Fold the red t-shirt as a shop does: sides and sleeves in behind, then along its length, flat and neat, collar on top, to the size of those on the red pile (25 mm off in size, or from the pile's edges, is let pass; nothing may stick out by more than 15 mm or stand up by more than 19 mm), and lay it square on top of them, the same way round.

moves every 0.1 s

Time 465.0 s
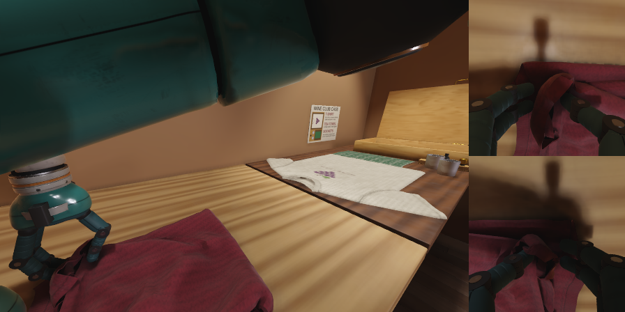C514 R450564262502600502414503449034t500474645i512525646m488525646e519483274 L425564304502600501587498549034t500526645i512475646m488475646e376481253 E500514

R498500499497500504500 L498499499498500504500
R498500499498500504500m500499500 L498500498498500504500
R498500499498500504500t500505499i500497499m500496499 L498500498498500504500t500499500m500501500
R498500499498500504500t500501500i500499500m500499500 L498500498497500504500
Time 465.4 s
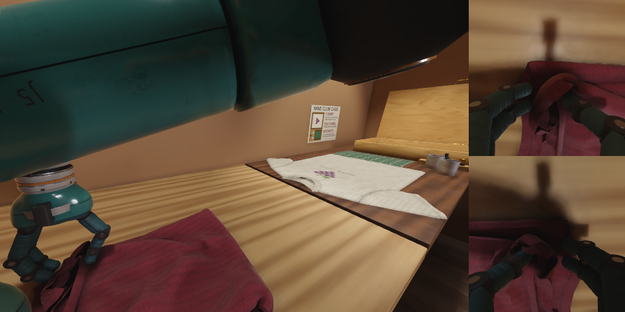C514 R449564261497600498414496449035t500474646i512525647m488525647e521484275 L424564303496600498587504549036t500527645i512475646m488474646e378481255 E500514

R497500498498500504500 L498500499498500504500
hold
Rm500501500
hold
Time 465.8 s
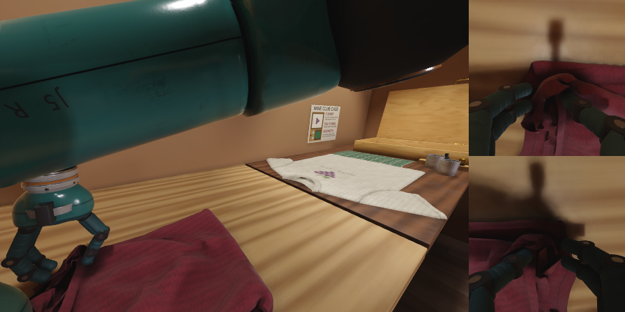C514 R448564261493600496414492449033t500474646i512525647m488525647e523484276 L424564303493600496587508549035t500527645i512475646m488474646e379481256 E500514

hold
hold
hold
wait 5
R499501499 L498500500
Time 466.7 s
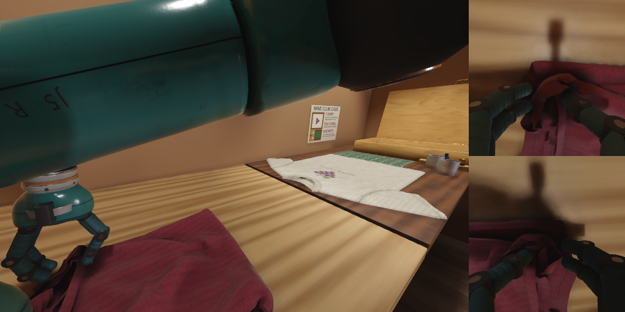C514 R448564261493600496414492449034t500474646i512525647m488525647e523484276 L424564303493600496587508549035t500527645i512475646m488474646e379481256 E500514

R497501498 L497500499
R496500497 L496500498
R495500497 L495500497
R494500496 L494501497
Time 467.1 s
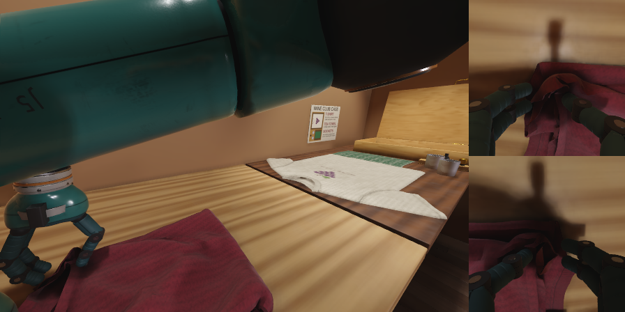C514 R446564260493600496414492449034t500474646i512525647m488525647e521485275 L422564302493600496587508549035t500527645i512475646m488474646e378480255 E500514

R493500496 L494501497
R494500497 L494500497
R495501497 L494500497
R496501497 L495500498
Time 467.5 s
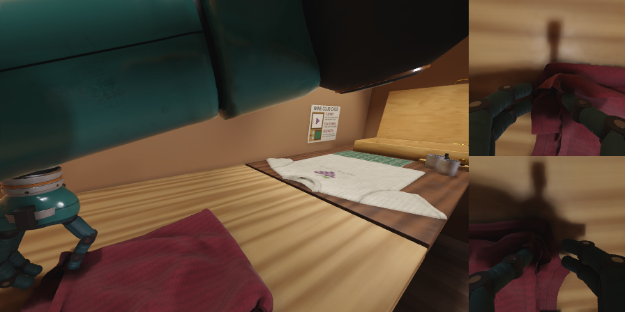C514 R443564258493600496414492449034t500474646i512525647m488525647e519485274 L419564301493600496587508549035t500527645i512475646m488474646e376480253 E500514

R496500498 L496500498
hold
Lt500499500
L500501500
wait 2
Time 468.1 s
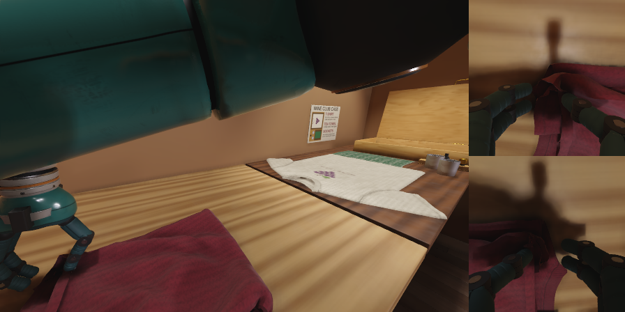C514 R443564258493600496414492449034t500474646i512525647m488525647e518485273 L418564300493600496587508549034t500526646i512475646m488474646e375480252 E500514

Lt500499501
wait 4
R499495499 L499494500
R499489498500500499500 L498488499500500499500t500500499
R499483499501500498500 L498484500501500498500
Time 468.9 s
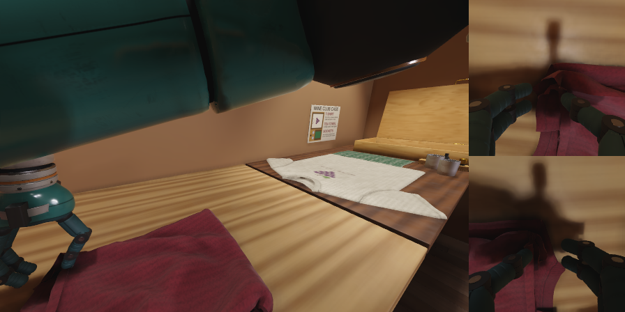C514 R443562257494600496414492449034t500474646i512525647m488525647e517484273 L418562300493600496587508549034t500526646i512475646m488474646e375478251 E500514

R499481499501500498500 L499481500501500497500
R501478499501500498500 L500477501501500497500t500501500
R503476500502500497500 L502476502501500498500
R504477501502499497500 L503477503501500498500
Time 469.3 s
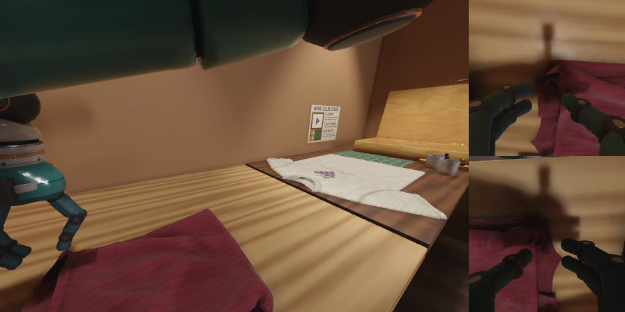C514 R443553257497600499414497449034t500474646i512525647m488525647e517478273 L418553301497600498587503549034t500526645i512475646m488474646e373474248 E500514

R504479501501499498500 L504480504501500498500
R505483501500499498500 L504484504501500498500
R505488501 L503488503
R502494501 L502493502
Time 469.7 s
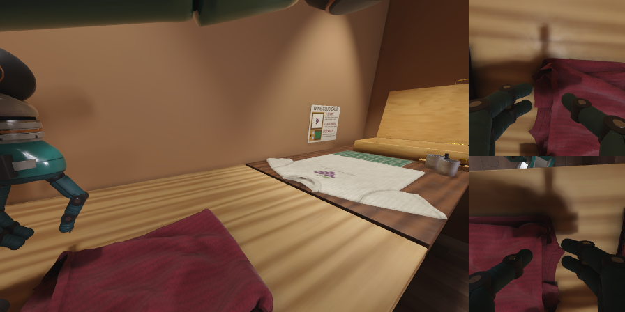C514 R445545258500600499415500448034t500474646i512525647m488525647e517473274 L420545302500600500587501549035t500526646i512475646m488474646e373471248 E500514

R500498501501500500500
hold
R500500500
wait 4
L501500500
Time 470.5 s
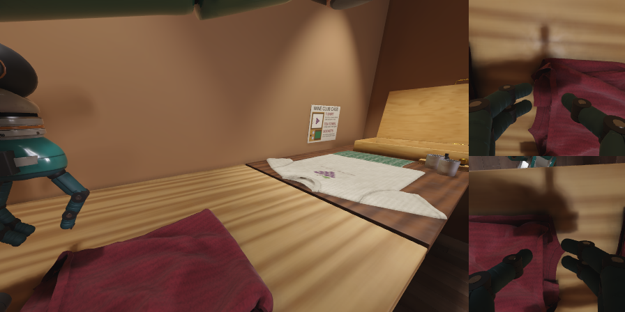C514 R445544258500600500415500448034t500474646i512525647m488525647e518472274 L420545303500600499587501549035t500526646i512475646m488474646e373471248 E500514

hold
hold
hold
R501500500 L500500501
R503500501 L502500502 B499502500
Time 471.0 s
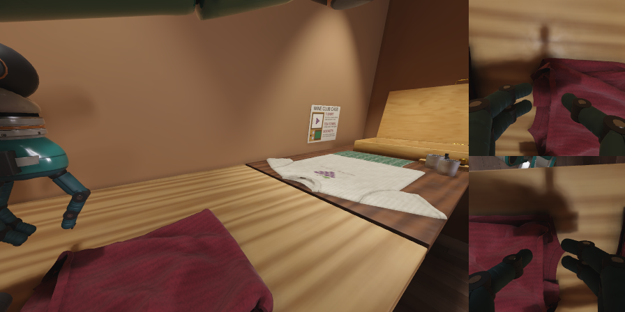C514 R446544258500600500415500448034t500474646i512525647m488525647e518472274 L420545303500600499587501549035t500526646i512475646m488474646e373471248 E500514

R505500503 L505500503 B497505500
R506500504 L506500503 B496507499
R508500504 L507500504501499499500 B495509499
R510500506 L510500505 B494511499
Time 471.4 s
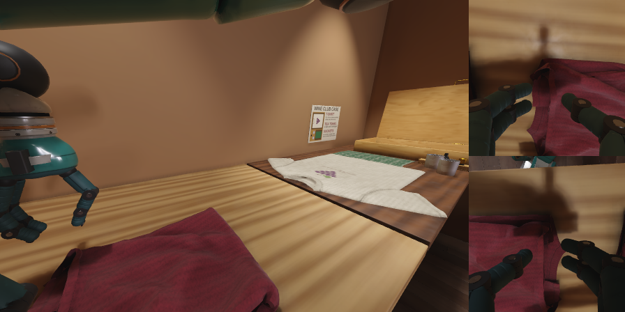C514 R449544260500600500415500448034t500474646i512525647m488525647e521472276 L424545305500600500587500550035t500526646i512475646m488474646e375472251 E500514

R511501506 L511500506500500500500 B493512499
R511501507 L511500506 B492512499
R512500506500499500500 L511501506 B492512499
R512500506 L511500506 B493512499
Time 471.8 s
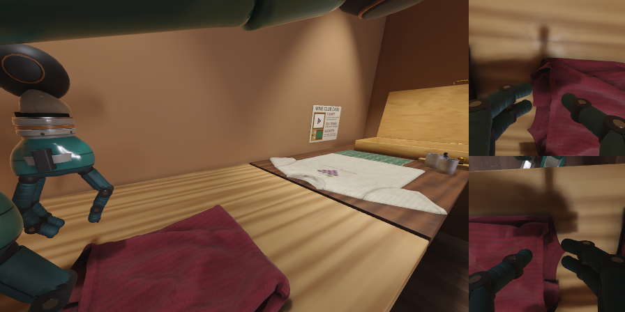C514 R454544263500600501415500447034t500474646i512525647m488525647e526471279 L428545307500600500587500550035t500526646i512475646m488474646e378473255 E500514

R510500506 L510500506 B494511499
R508500506 L508500505 B495510499
R507500504 L507500504 B496508499
R505500503 L505500503 B497505500
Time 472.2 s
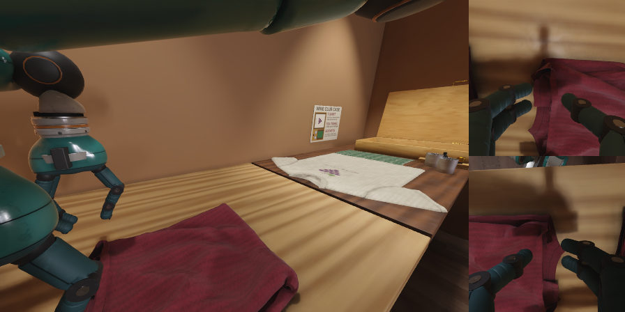C514 R457545265500600500415500447034t500474646i512525647m488525647e530471280 L432545309500600500587500550035t500526646i512475646m488474646e380474258 E500514

hold
hold
R501500500
hold
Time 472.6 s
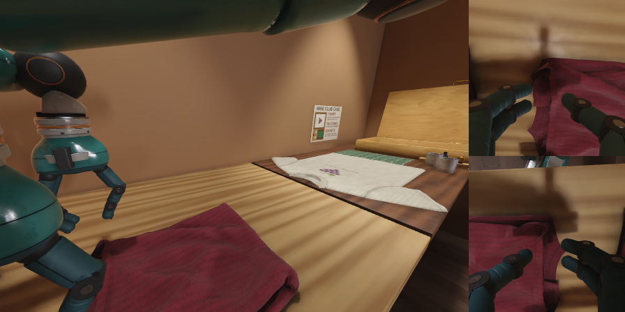C514 R458545265500600500415500447034t500474646i512525647m488525647e530471280 L432545310500600500587500550035t500526646i512475646m488474646e380474258 E500514

hold
hold
hold
hold
R500502500501499499500t500497500i500503500m500503500 L500502501500502499500t500505500i500495500m500495500
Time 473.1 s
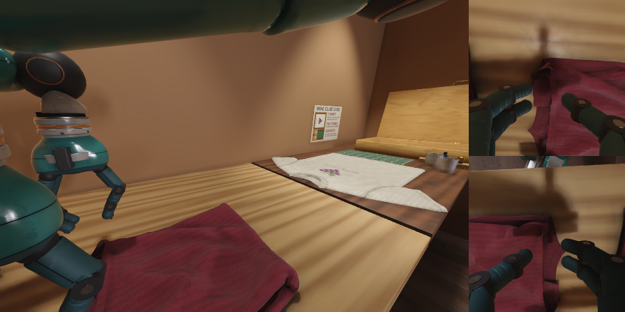C514 R458545265500600500415500447034t500474646i512525647m488525647e530471280 L432545310500600500587500550035t500526646i512475646m488474646e380474258 E500514

R500505499501497498500 L499505501501505498500
R500507499502495497500 L498507501501508497500
R501508499503494497500 L498508502501509497500t500502500
R501508499503494496500 L498509503501510496500
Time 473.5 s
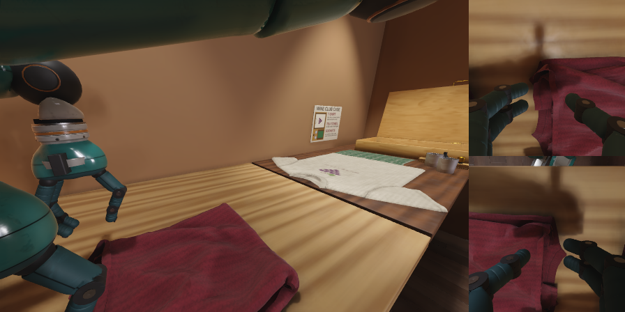C514 R458547265503600504419505442039t500471646i512528647m488528647e528472279 L432547310504600501592496540044t500531646i512470646m488470646e379476257 E500514

R501509498503494496500 L498510502502511495500
R501510498503493496500 L498511502502512495500
R501510499503493496500 L498510502501512496500
R501509499503494496500 L499510503501511496500
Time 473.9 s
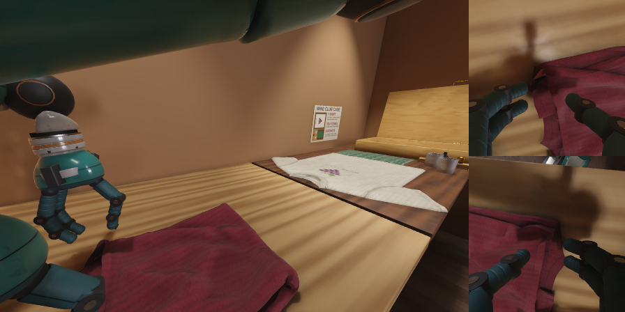C514 R459552264509599509426512434040t500471646i512528647m488528647e523472277 L431552311511599502597489523044t500531646i512470646m488470646e378478255 E500514

R501509499503494496500 L499509503502509496500
R500507498502495497500 L498507502501508497500
R500505499502497498500 L498505501501506498500
R500503500501498499500
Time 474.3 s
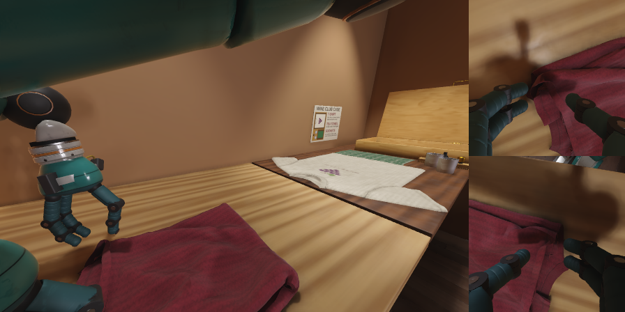C514 R459555264513598513431518430040t500471646i512528647m488528647e520473275 L431555312516599502598484511044t500531646i512470646m488470646e377480254 E500514

L500501500500501499500
hold
hold
R501503499 L500503500
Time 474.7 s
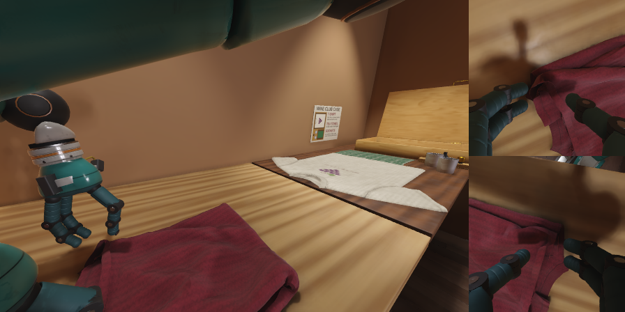C514 R459555264513598513432518429040t500471646i512528647m488528647e520473275 L431555312517599502598483510044t500531646i512470646m488470646e377481254 E500514

R501507500 L500507500
R500510500 L500510500
R500512500 L500512500
R500513500 L500514499
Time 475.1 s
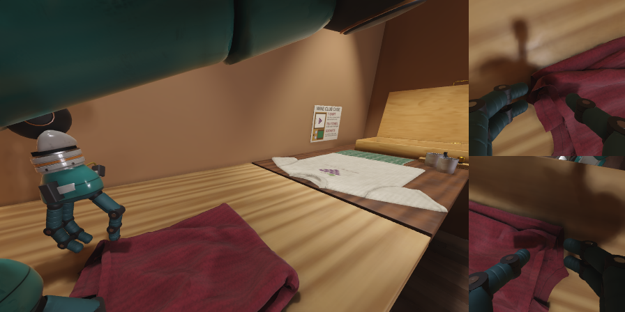C514 R459559264513598513432518429040t500471646i512528647m488528647e520476275 L430559312517599502598483510044t500531646i512470646m488470646e377482254 E500514

R500514500 L499515499
R500514499 L499513500
R500513499 L500512500
R500510500 L500510500
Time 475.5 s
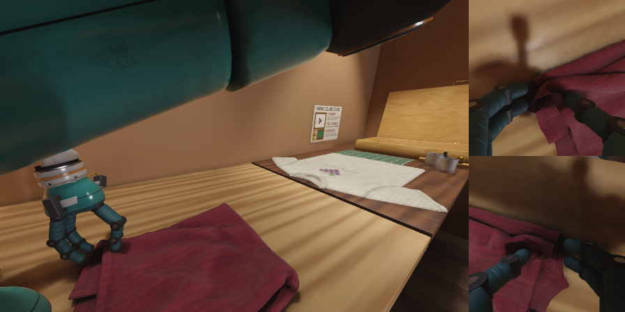C514 R459565264513598513432518429040t500471646i512528647m488528647e519479274 L430565312517599502598483510044t500531646i512470646m488470646e378485254 E500514

R500508500 L500508500
L500505500
hold
hold
